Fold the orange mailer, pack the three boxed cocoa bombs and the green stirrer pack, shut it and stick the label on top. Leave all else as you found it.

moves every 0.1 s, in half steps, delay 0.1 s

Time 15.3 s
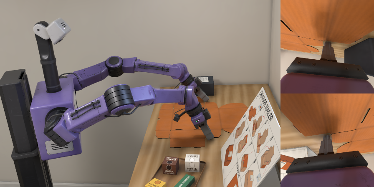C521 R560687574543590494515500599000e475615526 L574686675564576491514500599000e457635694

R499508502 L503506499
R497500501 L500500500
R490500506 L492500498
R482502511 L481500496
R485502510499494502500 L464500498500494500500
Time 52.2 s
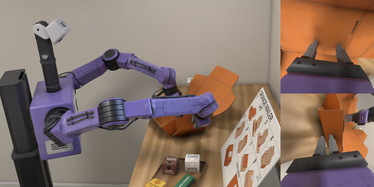C521 R544668577494570571478429567016e471620511 L531687634518598504477500597061e457623685

R492486558
R498496531501504498500
R503502511500502500500
hold
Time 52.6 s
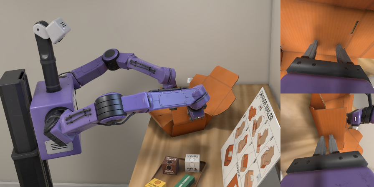C521 R542665586499569572478429567016e469616511 L531687634518598504477500597061e457622685

hold
hold
R505488484480498498496
R503466467459498495491
R503434460439496490500
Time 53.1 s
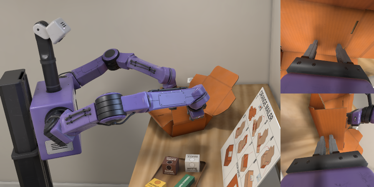C521 R542665585499570571478430568012e468615511 L531687634518598504477500597061e457622685

R500416468431492488509 L502524501
R494438503443468483500 L502506501e500506504
R487476543458442480513 L499482506499500502460e495496509
R479514571472420481500 L487452530497500498460e479478541
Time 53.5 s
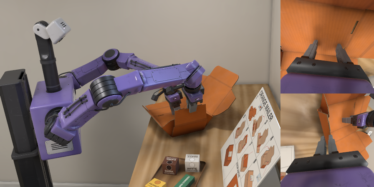C521 R541653580501590544470459586013e465603522 L531687634517598504477500597061e457623685

R474528580478412482509 L472424560492498491460e455460582
R470536580480410483500 L463422596477492475479e421466639
R472544576481410482508 L464442622464488463480e392494678
R477556572482410483500 L480462639453484454500e373532687
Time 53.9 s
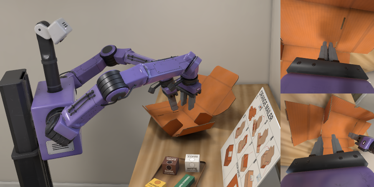C521 R537657593493596526425478562038e471605535 L527677644525597498475508596000e446618703

R480564567482410483509 L500474643448484449500e368560668
R481570561481410484500 L525480637448482449500e379578633
R482572552482412483508 L545486630454484452500e401578595
R487580539482412483500 L558500608466488467500e448560551
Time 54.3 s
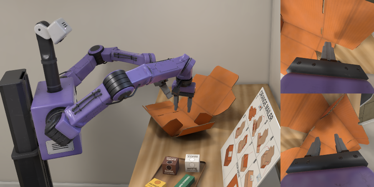C521 R534667604493599512402491517055e475609544 L527672667552582476473543586000e426629728

R494588527482416483500 L561514582e487540518
R497592512486438488500 L546516545
R500586507492464493500 L526512520
R498566503
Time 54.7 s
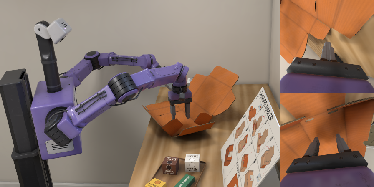C521 R533682609499600500403499474055e477614548 L536674681561573469475555580000e425634730

R498544503
R497530501
R498528499
hold
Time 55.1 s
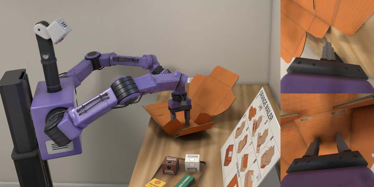C521 R532688609500600500404500471055e478615548 L536674681562572469476555580000e425634730

hold
hold
L524528491500498500500
L544552479
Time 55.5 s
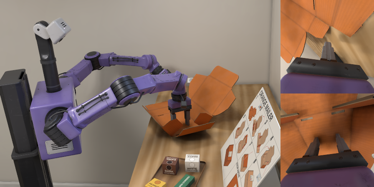C521 R532688609500600500404500471055e478615548 L536674681562572469475555580000e425634730

L557568473
L551562472500498500500
L520532470
L484498463e498490499
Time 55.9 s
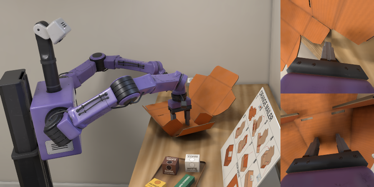C521 R532688609500600500404500471055e478615548 L544684676562572470475555580000e433635725

R498528499 L461468452e484482507
L454456436502500501500
L463462416511502509500
L478472406522504518500
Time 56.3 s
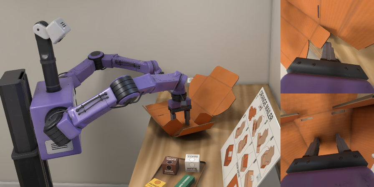C521 R532688609500600500404500471055e478616548 L537677667562573471474554580000e431631725

L491488407531504523500
L502504413534504525500e573450410
L508524419536504526500e575466403
L514536427536506526500
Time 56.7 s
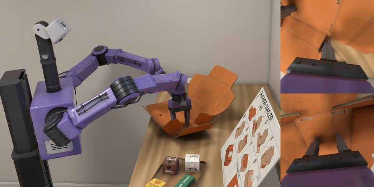C521 R532688609500600500404500471055e478616548 L536676653551585485470534589000e442622712

L525542441533506524500
L536540454526504520500
L541536466516502512500
L532528472
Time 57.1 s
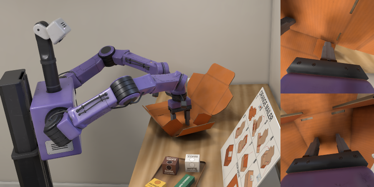C521 R532688609500600500404500471055e478616548 L540682644540591498469516594000e452622696

L498508476
L459486479e486478513
L424454484495502504500e465460537
L403432492491502511500e451456553
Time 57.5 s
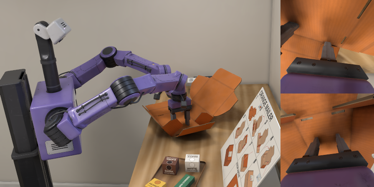C521 R532688609500600500404500471055e478615548 L537682641540592499470514594000e453621694

L387418499487504515500e439454562
L376420502484504516500e430460568
L364442504483506518500e425470574
L353468507483504518500e423484578
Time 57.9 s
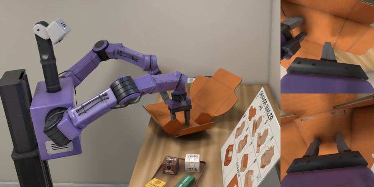C521 R532688609500600500404500471055e478616548 L516668640533594490470520593000e441613707

L344490509483506520500e420496578
L342500510484504519500e418508577
L347512513484504519500
L363526517485504517500
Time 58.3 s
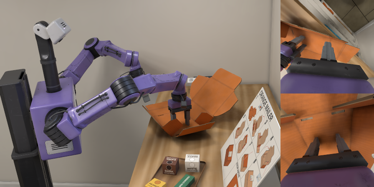C521 R532688609500600500404500471055e478616548 L489667641524595481471526592000e427613720

L423560525489504515500
L487588530e490550533
L534600529e519550516
L546590524
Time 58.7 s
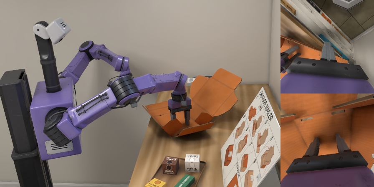C521 R532688609500600500404500471055e478615548 L482678645518595476471529591000e422620726

L534560517
hold
hold
hold
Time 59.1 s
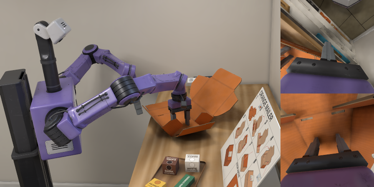C521 R532688609500600500404500471055e478615548 L485686648518595476471529591000e425623727

hold
hold
hold
L503500499
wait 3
L523502516
L544500528
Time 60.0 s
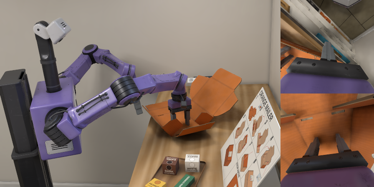C521 R532688609500600500404500471055e478615548 L485685648518595476471529591000e424623727

L567492536502500504500
L579480527504502509500e538494474
Re506514494 L582468502508502514500e561482450
L581462473509502517500
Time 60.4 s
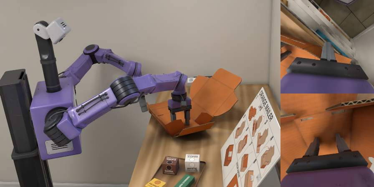C521 R532688609500600500404500471055e478615548 L493684652516596477470527592000e427623725

L579470451509502517500
L576482440509502517500
L558500439509504517500
L534514437509504517500
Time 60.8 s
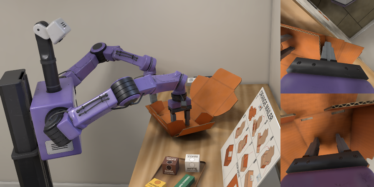C521 R532688609500600500404500471055e479616548 L507678646505598482469519593000e443618708

L509524436506502513500e543502437
L491530437506500510500e532506454
L483528449
L487520462
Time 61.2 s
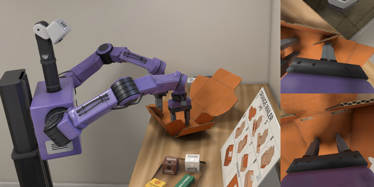C521 R532688609500600500404500471055e479616548 L509682635497599486469512594000e450619699

L517496487
L547468507500502500510
L560436528503504499507
L553416545505504499500e498480480
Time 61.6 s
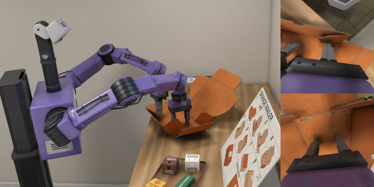C521 R532688609500600500404500471055e479616548 L511680633497599487470512595010e451618695

L536410574511506497500e485474503
L520418602514508496510e472474525
L504442629515508495500e460478553
L489468646515508495500e450490575
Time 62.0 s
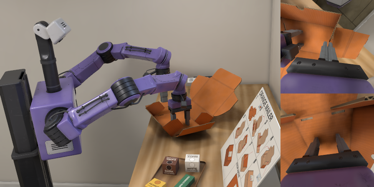C521 R532688609500600500404500471055e479616548 L517665645498600492473507596014e447613697

L477500651514508496500e444504588
L474526649510506499500e441518590
L472554641e442532589
L472576627502502501503e445546583
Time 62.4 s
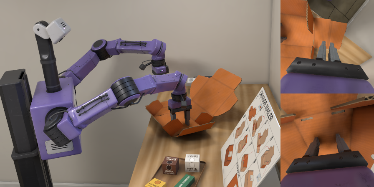C521 R532688609500600500404500471055e479616548 L512665670501600499477501597014e438615712

L476596604502500501500e457552570
L483606581e469554554
L489600554e482544536
L494584534e489536523
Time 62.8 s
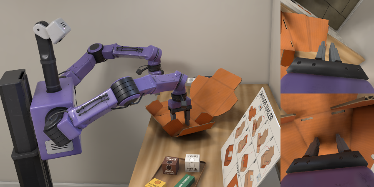C521 R532688609500600500404500471055e479616548 L508677686501600499478501597017e432622721

L499554518
hold
hold
hold
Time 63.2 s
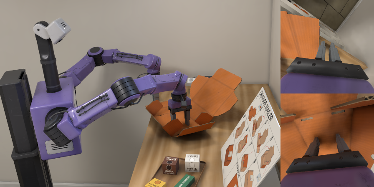C521 R532688609500600500404500471055e479616548 L507688690501600500478500597017e431627724

hold
L504504498
L506506494
L509506484
L510506478500500500500
L511502481502500492500
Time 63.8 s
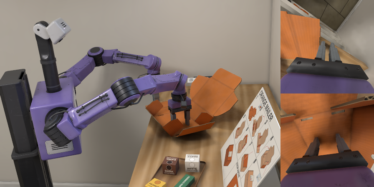C521 R532688609500600500404500471055e479616548 L508688689501600500478500597017e432626723

L509500489505500480500
L507496492507496465500
L506494490510492455500e449508535
L505492487505478459500e458508529
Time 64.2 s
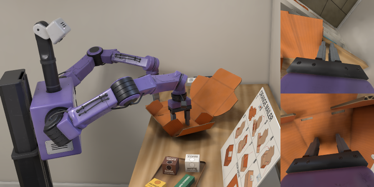C521 R532688609500600500404500471055e479616548 L508688688513599504476499597015e427626726

L503492483496470470500
L505486480479476488500
L506482478462490501500
L511480474447506508500
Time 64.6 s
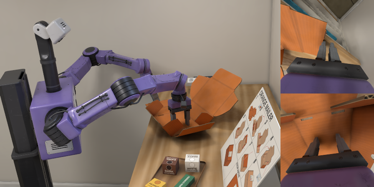C521 R532688609500600500404500471055e479616548 L508687687528596507464504593014e423627729

L513480470437514509503
L515484467430520505503
L518486464426520501503
L522494457431514492503
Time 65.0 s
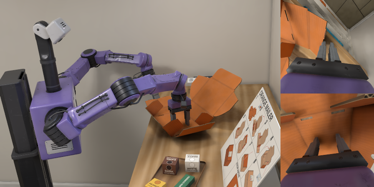C521 R532688609500600500404500471055e479616548 L509682683522593470469536588014e420633732

L527498453440506484500e484550516
L529488454454498480500
L527472453464494482500
L529452450479492485500
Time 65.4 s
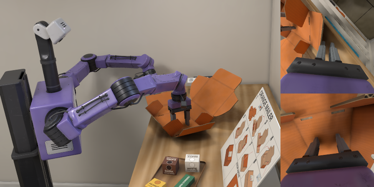C521 R532688609500600500404500471055e479616548 L512680676527576441477565573016e417639734

L532440437489490487500
L537440424497490489500
L536446422501490491500
L536458422502490492500
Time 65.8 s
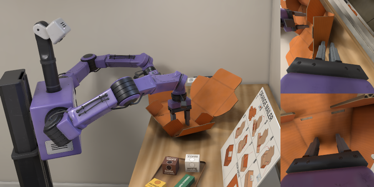C521 R532688609500600500404500471055e479616548 L516670666536570438479571567017e421635732

L534470425502492492500e537476475
L524484447
hold
L508502493
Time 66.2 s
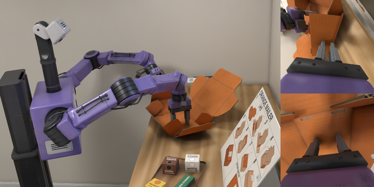C521 R532688609500600500404500471055e479616548 L520665656541569440479571567017e425632729

L505504499500500500500
hold
hold
hold
L498516527501502503495
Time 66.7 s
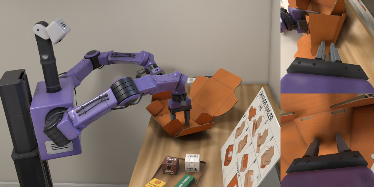C521 R532688609500600500404500471055e479616548 L521665655541569440479571567017e426632729

L489528554499506506507
L479544587498508508500
R499526502 L472554604497510510524
R499506502 L468566611498510508500
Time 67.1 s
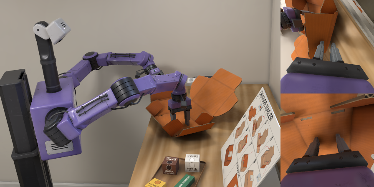C521 R532688609500600500404500471055e479616548 L517670666537569438479571567048e420636732

R502482501499500502508 L468570604498508508500
R507442495500500504500 L478554573499506506500
R516402488499500506511 L487530539e486520508
R526378476498498508500 Le496510502
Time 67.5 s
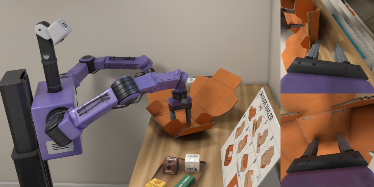C521 R533681609498600499404498471073e477614548 L513679680532570436479571567048e414640735

R535378463497498510519
R548404445497498510500
R556432431497500510500
R552474426498500508500
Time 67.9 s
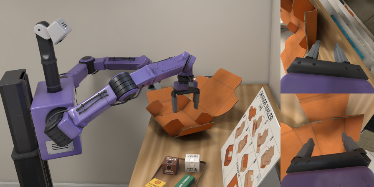C521 R539664603494600498405493470092e477613552 L513679680531570436479571567048e414641736

R540506435 L500500500
R523526456
R509532477
R487526490499500502500
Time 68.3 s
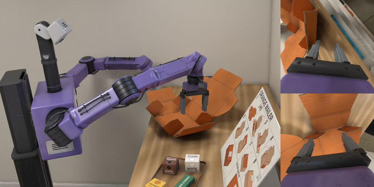C521 R546665593491600497405490470092e479617552 L513679680531570436479571567048e414641736

R471520495
R460524493502500492500e486470429
R460532493506500482500
R471534497506498482500
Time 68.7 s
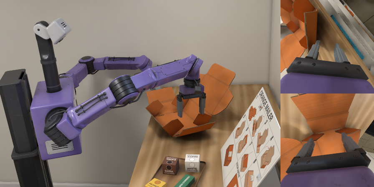C521 R541667591496600498405496470091e476612542 L512679680531570436479571567048e414641735

R485532503504498489476
R499536509504498489500
R507536511508500479485
R507544508508500475500
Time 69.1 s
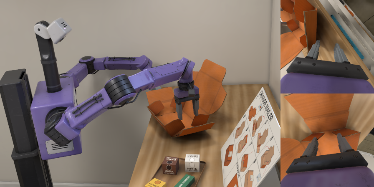C521 R539669592503600500405503470053e475610537 L513679680531570436479571567048e414641736

R506548506509500477496
R502548504506500485500
hold
hold
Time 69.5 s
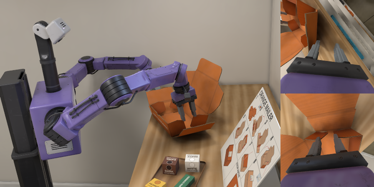C521 R540670593518598505406518470042e473609531 L512679680532570436479571567048e414641736

hold
hold
hold
hold
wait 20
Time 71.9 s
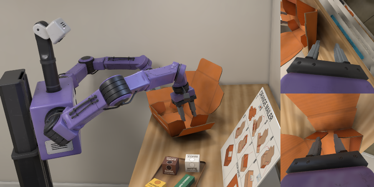C521 R540670593519598506407520470042e472608530 L512679680532570436479571567048e414641736

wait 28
L508506498
hold
hold
hold
hold
R501542498499500502500 L513486470501496498510
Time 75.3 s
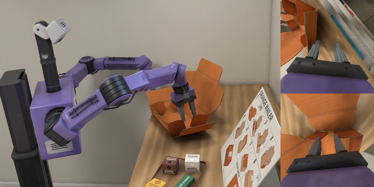C521 R540670593519598506407520470042e472608530 L512679680532570436479571567048e414641735

R501542498501500498500 L520472442502494497513
R501542498503500495500 L528460419501492494500
R499542497502500497497 L534462413500492493500
R499542495501500498500 L536466414495490488500
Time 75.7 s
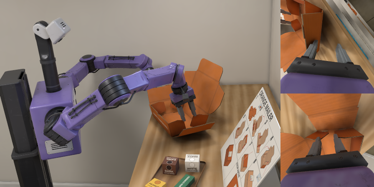C521 R540671593524597508408525471034e471608528 L515673669536569438479571567061e418638734

R500538496501500498500 L536472414494488487500e530488485
R500538496501500498500 L532484417495488485500
R498540496500500500500 L531492419496488486500
R496544495499500506500 L528502428504488489500
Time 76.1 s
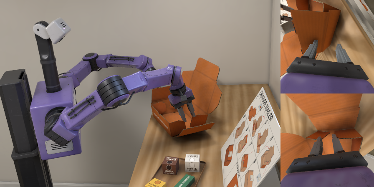C521 R540671593528596509409529471034e471607527 L520669658545565438480574564061e422636732

R492550493494500518484 L523508440510490494503
R489556491487500543500 L520510449521492500500
R488560493479500564475 L518510457524494502500
R495544497483500557500 L515510470521496503500
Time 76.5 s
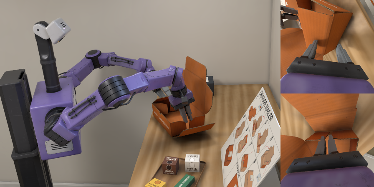C521 R539674592513599503405513471002e473609532 L523670647550568447478570568063e429629726

R497536501491498536500
L506508494
hold
hold
